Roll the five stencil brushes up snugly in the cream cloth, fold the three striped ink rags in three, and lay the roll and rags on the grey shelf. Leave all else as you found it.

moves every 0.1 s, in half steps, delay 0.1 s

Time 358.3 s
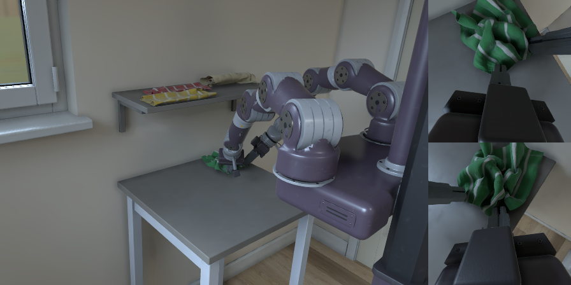C521 R538654602439578510517500599005e591555557 L521655584499578562600500500002e533564497

L501504496
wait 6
R500506497
hold
R501504496 L501506496
hold
R500504497500500500495
hold
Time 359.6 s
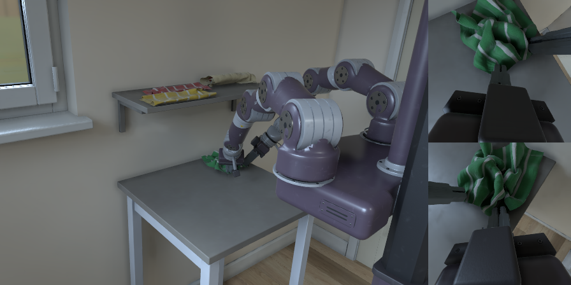C521 R538654602439578510517500599002e591555557 L521655584499578562600500501002e533564497

L500504494
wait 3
L501506496
hold
hold
R504498493500500497500 L499498492
R506490490 L502490486
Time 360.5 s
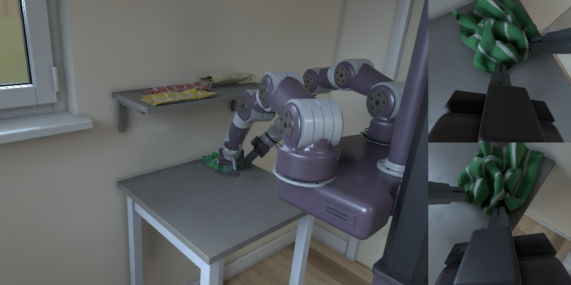C521 R538654602439578510517500599002e591554556 L521655584499578562600500500002e533564497

R510474485501504498500 L503474479498498499500
R514460481503506500500 L502458473
R518450476504506498500 L502450467499498502500
R518450476503504497500 L502448464499498502500
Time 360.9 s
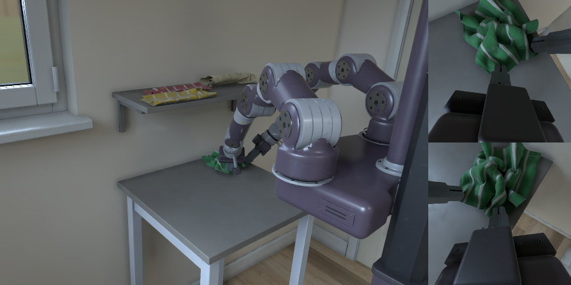C521 R540649599440579513520499598002e592545554 L521650581499579562600500501002e534555493

R517450478501504498500 L502450464499496502500
R518452479501506498500 L500450466
R518450479504506498500 L500450466497498503500
R518450479504504498500 L499448465499498504500
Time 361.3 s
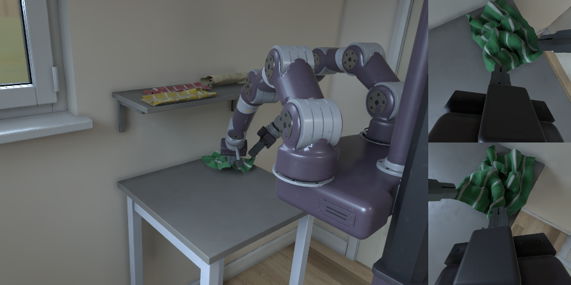C521 R544639595441579517524496597002e594533550 L522639574497579561600501503002e535544488

R516448479504504498500 L499448465
R514450478504504498500 L499448465500498503500
R511450475504504498500 L499448465499498504500
R509450474504504498500 L499448465
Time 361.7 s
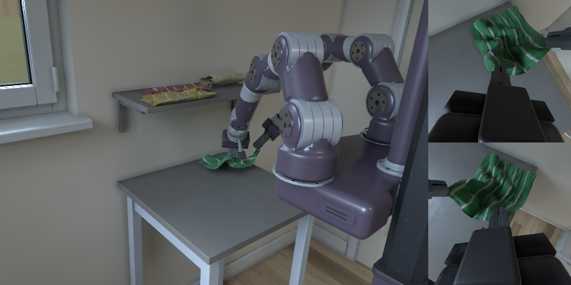C521 R548628591443579522527493596002e596522544 L521629567494579561600504505002e537534481

R508448472505504497500 L499448465499500504500
R505448470505504497500 L496446465498500506500
R501448469504504498500 L495448464498500506500
R499452470504504498500 L495448464498500506500
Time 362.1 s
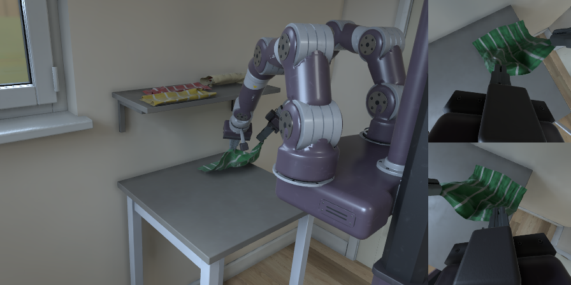C521 R549618586445579527530489595002e597512536 L521618561491579560600508505002e538522476

R499452470504504495500 L493450465499502507500
R496454470504504495500 L490452465499502507500
R492456472504504498500 L485454466
R491458474504504498500 L482456466498500506500
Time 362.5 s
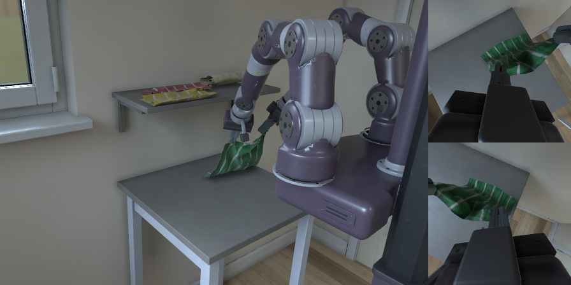C521 R549608580448580531533485593002e598504527 L520608554488579560599512504002e539513469

R488458471505502497500 L479458466496500507500
R487458470505502494500 L476460463496500507500
R482460469505502494500 L472460462498500506500
R478462468505500494500 L470462461496502507500
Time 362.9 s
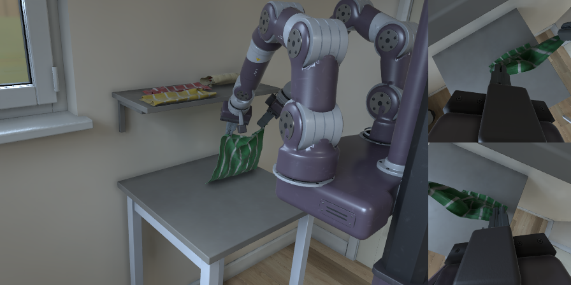C521 R546600574451580535534481592002e599498519 L515600547485580558599516503002e538504464

R476466466505500494500 L469464462496502507500
R478470468505500494500 L472468465496500507500
R483476477 L477476472498500506500
R488484484501500498500 L484486481499500504500
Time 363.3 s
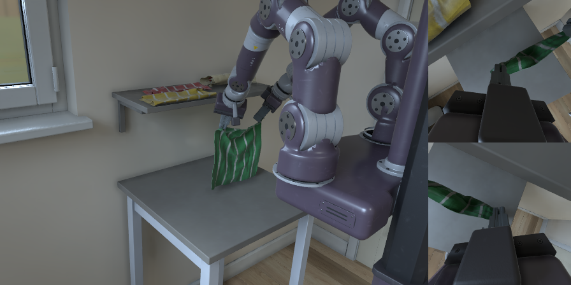C521 R541593568454580538534476591002e598494512 L509593540482580557598521502002e537497460

R494494492501500498500 L491492492
R498498496 L497496497499500502500
hold
hold
